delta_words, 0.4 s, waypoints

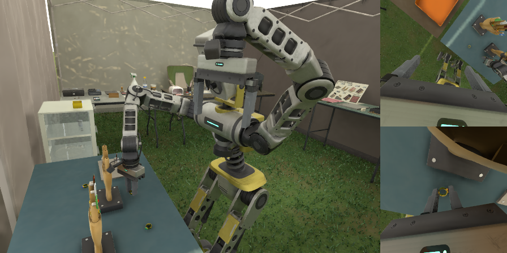R -211 572 789, 0 100 0, -82 0 57, 25. L 73 134 468, 0 100 0, -78 0 63, 110. Base. Camera 612, 2 33 94, 100 -5 0

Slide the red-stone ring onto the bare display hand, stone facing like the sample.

R left 3 up 66 cw 25 close 25 L right 0 B500500500
